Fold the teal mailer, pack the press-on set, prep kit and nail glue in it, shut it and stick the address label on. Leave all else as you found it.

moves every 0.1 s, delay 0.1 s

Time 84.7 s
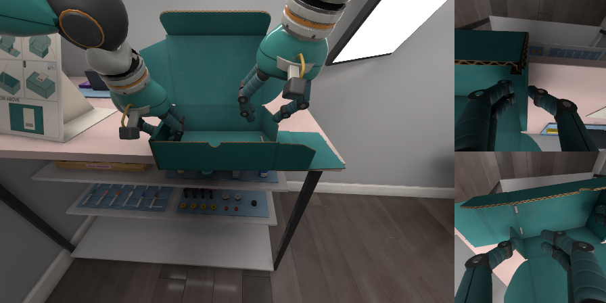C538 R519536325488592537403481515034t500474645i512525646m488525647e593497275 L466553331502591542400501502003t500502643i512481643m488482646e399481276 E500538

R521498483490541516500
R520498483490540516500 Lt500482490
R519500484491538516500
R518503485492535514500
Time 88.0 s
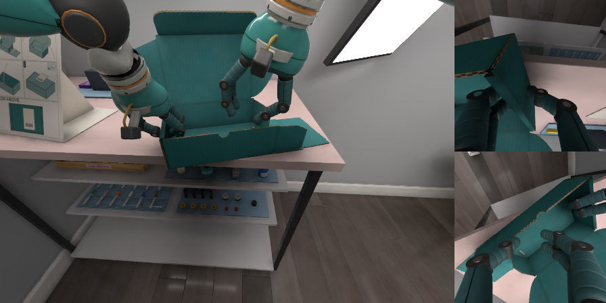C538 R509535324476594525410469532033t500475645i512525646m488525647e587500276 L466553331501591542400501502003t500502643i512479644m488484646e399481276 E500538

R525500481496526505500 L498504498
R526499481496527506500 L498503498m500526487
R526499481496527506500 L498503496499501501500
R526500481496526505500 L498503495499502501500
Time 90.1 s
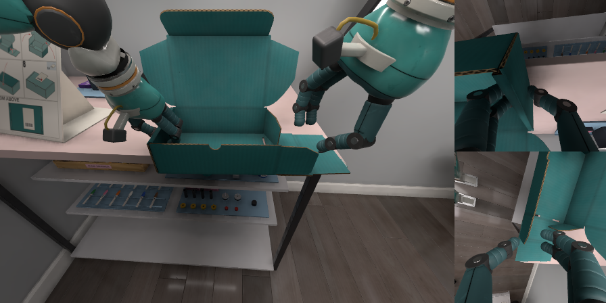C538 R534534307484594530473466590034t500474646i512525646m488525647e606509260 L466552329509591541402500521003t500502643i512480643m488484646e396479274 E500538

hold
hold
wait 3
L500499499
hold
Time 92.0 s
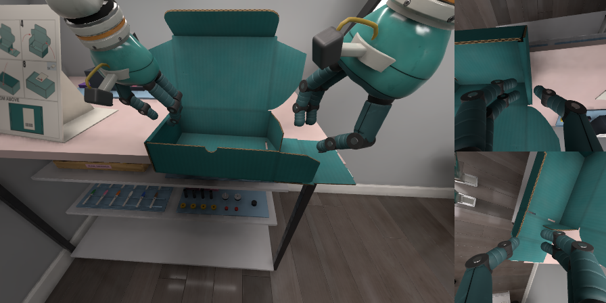C538 R534534307484594530473466590034t500474646i512525646m488525647e606509260 L468537329510591539402501521032t500520645i512468645m488473647e395472275 E500538

R500516500500501500500 L534494514490491500500i500500501e542496524
R500521500 L536502515489491500500t500502500i500504500e545502523
R500522499 L531509512490492500500i500505500
R499522499 L518518507494495500500i500506500
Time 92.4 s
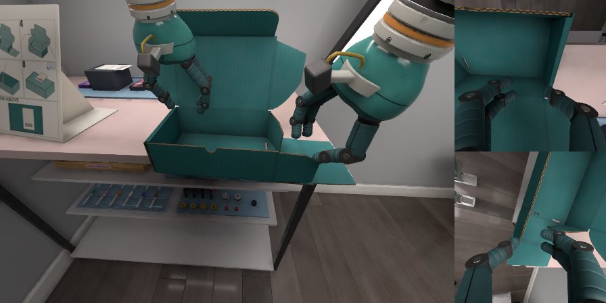C538 R534541307485594530474467591034t500474646i512525646m488525647e606511257 L481536334506596526401504510044t500529645i512465646m488471647e409470283 E500538

R499521500 L507527503i500505500
R500522499 L500533501
R500520499500501500500 L500533500
R500512500 L500530500
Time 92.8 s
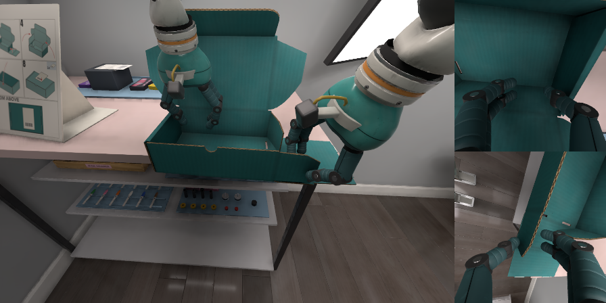C538 R534551306485594531474466591034t500474646i512525646m488525647e606515253 L484547335505597523400504506042t500530645i512470646m488471647e417476285 E500538

L500527500
L499521500
L499516500
L499510500
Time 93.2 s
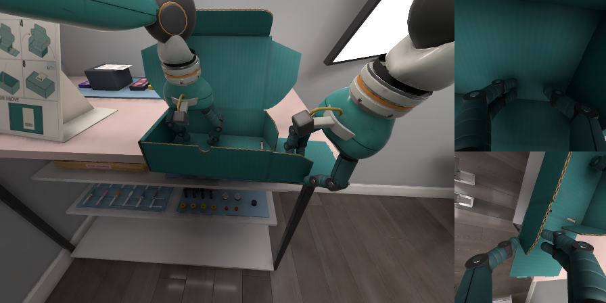C538 R534553306485594531475466591034t500474646i512525646m488525647e606517252 L485557335506597523400505506041t500530645i512472645m488471647e419483284 E500538

Li500499502
hold
Lt500500501i500498503
hold
Lt500500501
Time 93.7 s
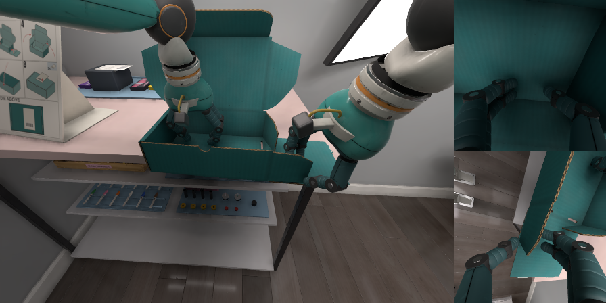C538 R534553306485594531475466591034t500474646i512525646m488525647e606517252 L485557336507597523400505507041t500530645i512472645m488471647e419483285 E500538

R500498502 L498510500i500497503
hold
R500498502 Li500496503
hold
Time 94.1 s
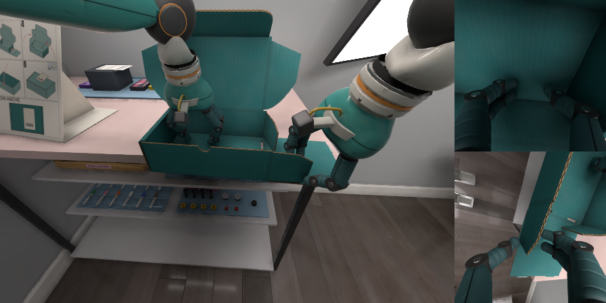C538 R534553306485594531475466591034t500474646i512525646m488525647e606517253 L485557336507597523400505507041t500530646i512473646m488471647e419483285 E500538

Li500495503
R500500502
R499500502 L498511500i500494503
R496501502500501500500 L498513500
R494502502500502500500 L498514500
R493502502500502500500 L498516500i500493504
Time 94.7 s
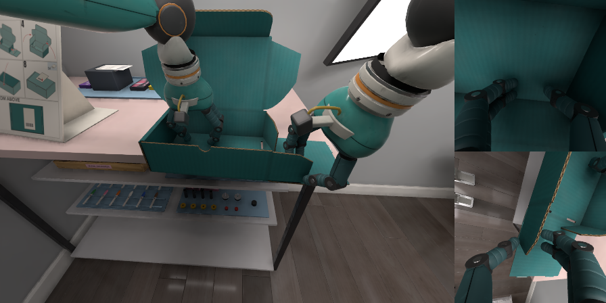C538 R533552307485594531476466591034t500474646i512525646m488525647e605517253 L485557336507597523400505507041t500530646i512473646m488471647e419483285 E500538

R494501504500500500500
R496500508501497499500 L497517500i500492504
R497498511501493498500
R498497514501489497500 Li500491504
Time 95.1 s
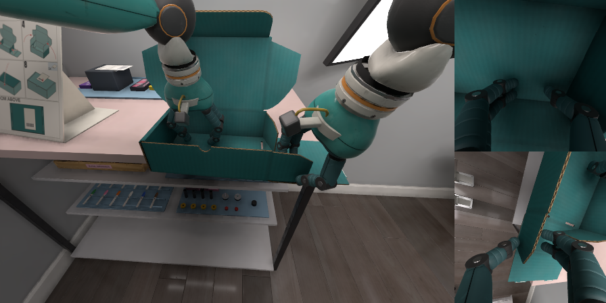C538 R531553308486594531475466591034t500474646i512525646m488525647e603517255 L485557336507597523400506507041t500531646i512473646m488471647e419483285 E500538

R497496515502487497500 Li500490504
R496496515502487497500
R496496513501489498500
R498498508501494499500 Li500489504
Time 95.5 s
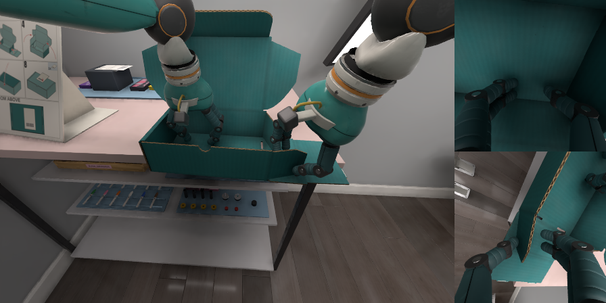C538 R529552313484594531458465584035t500472646i512525646m488525647e602514259 L485557336507597523400506507041t500530646i512473646m488471647e419483285 E500538

Rt500502499 Lt500499500
Rt500503499 Li500488504
hold
R500500503 Li500488504
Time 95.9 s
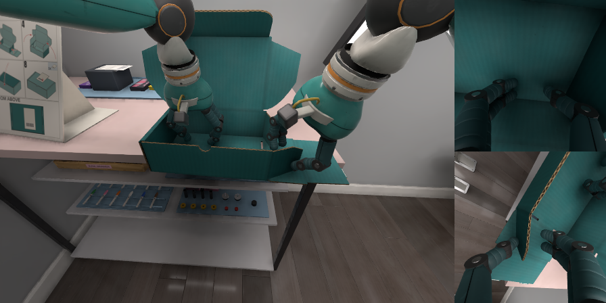C538 R529551314483594531453465581035t500473645i512525646m488525647e602513260 L485557336507597523400506507041t500530645i512472646m488471647e418483285 E500538

R499500504500499500500 Li500488504
R493497509501491498500t500503500 Li500487504
R486495515502482496500 L498516500500499502500
R480493517503477495500
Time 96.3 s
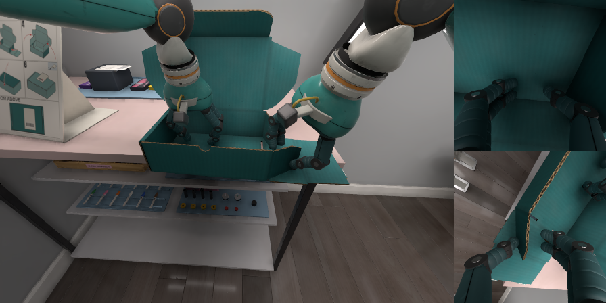C538 R527551316483594531449465578034t500473645i512525646m488525647e601512261 L485557336507597523400506507041t500530645i512472646m488471647e418483285 E500538

R478492514503476495500 Lt500500501
R476493509503477495500 Li500486504
R475495506503479495500
R474498502503482496500
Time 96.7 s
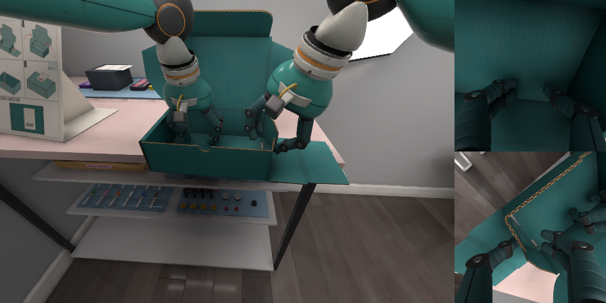C538 R518547320480594528423467554033t500474646i512525646m488525647e595506269 L485557336507597523400506507041t500529645i512472646m488471647e418483285 E500538

R474499498503485497500t500502499 Li500486504
R475500493504487498500 L499517500t500501500
R477501490504489498500
R484502491503492499500t500501500 Lt500502500i500485504
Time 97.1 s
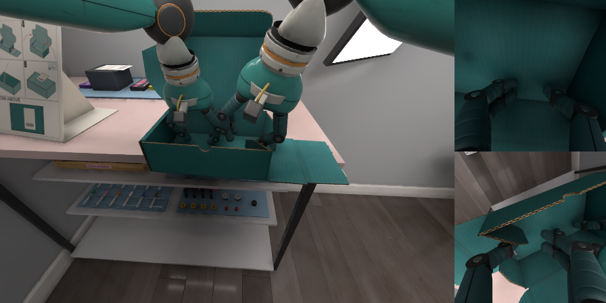C538 R507546319478593528411469532033t500475645i512525646m488525647e588505274 L485557336507597523400506507041t500529646i512472646m488471647e418483285 E500538

R491501495501495500500
R500493500500498500500t500499500
R505483505 Li500484504
R508476508
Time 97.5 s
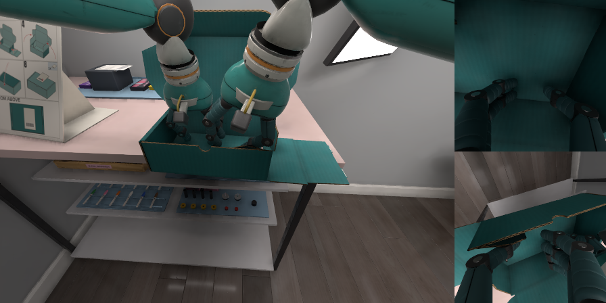C538 R503545316476593529408469523033t500475645i512525646m488525647e586505275 L485557336508597523400506507041t500530645i512472646m488471647e418483285 E500538

R509474508 Li500483504
R506483506 Lt500502501
hold
hold
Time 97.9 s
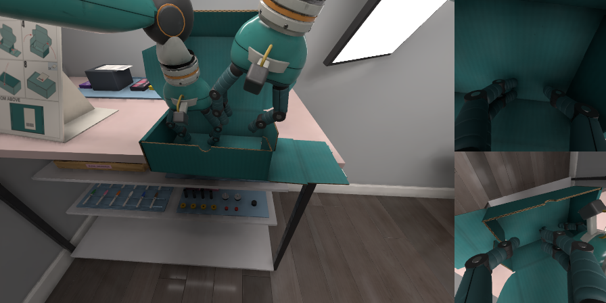C538 R506535318476593529408469523033t500474645i512525646m488525647e588499277 L485557336508597523400506507041t500530645i512472646m488471647e418483285 E500538

R500501502 Li500482504
hold
Lt500502501
R501502502 Li500481504
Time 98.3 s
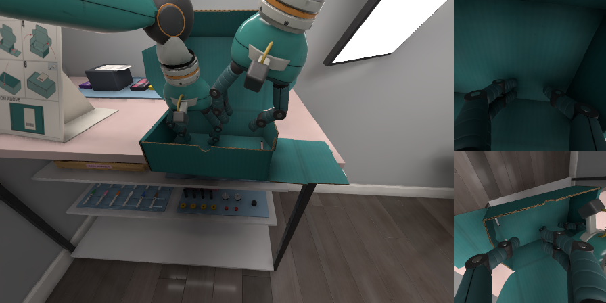C538 R506535318476593529408469523033t500474645i512525646m488525647e588499277 L485557336508597523400506507041t500530645i512472646m488471647e418483285 E500538

R501503503
hold
R500502502 Lt500503501i500481504
hold
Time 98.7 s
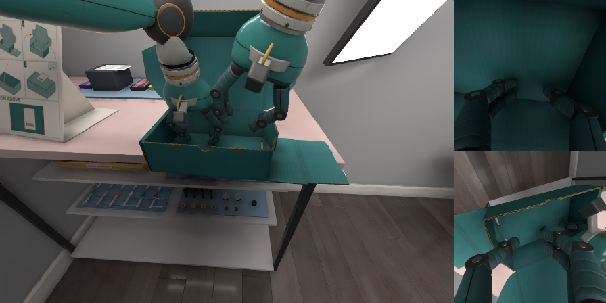C538 R506535318476593529408469524033t500474645i512525646m488525647e589500277 L485557336507597523400506507041t500530645i512472646m488471647e418483285 E500538

Li500480504
R507502499501499499500
R526504490505498497500
R542505482507498495500
R548505478508497494500 Lt500504501i500480504
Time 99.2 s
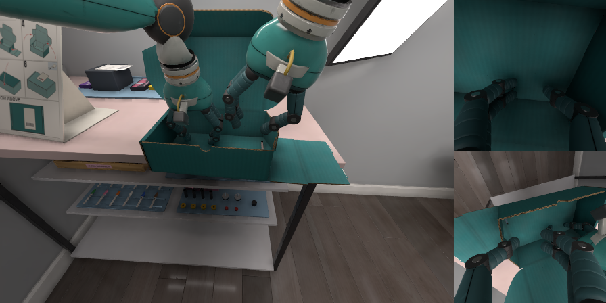C538 R513536315479592533407471520033t500474645i512525646m488525647e593500274 L485556336508597523400506507041t500529645i512472646m488471647e418483285 E500538

R548505479508497494500 Li500479504
R547506479508497494500
R546507480508497493500
R543512481510496492500
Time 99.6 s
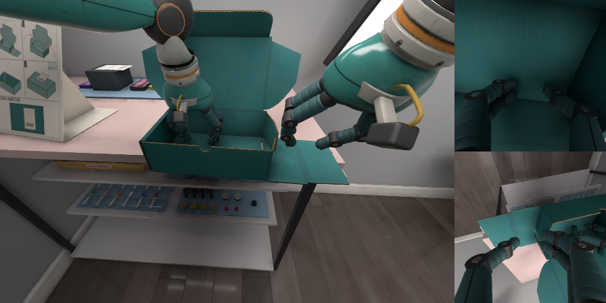C538 R534538306485588545403477513033t500474645i512525646m488525647e612498262 L485556336508597523400506507041t500530646i512472646m488471647e418483285 E500538

R538521482513495491500
R530532484517494488500 Li500478504
R522540487520493486500 Lt500505501
R515544491521493486500e502528469
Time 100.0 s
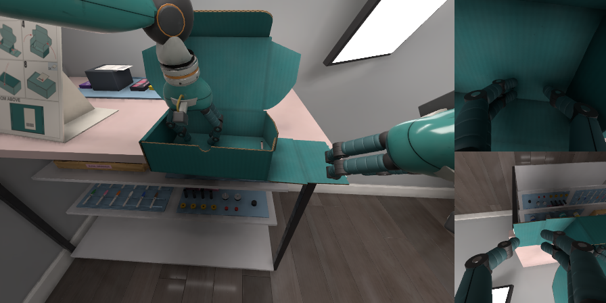C538 R549548298494578563400491502033t500474645i512525646m488525647e625498245 L485557336508597523400506507041t500530646i512472646m488471647e418483285 E500538

R510543495519494487500e496528474
R504539500516495490500e492527480 Li500477504
R501532507512496493500
R502521515507497496500
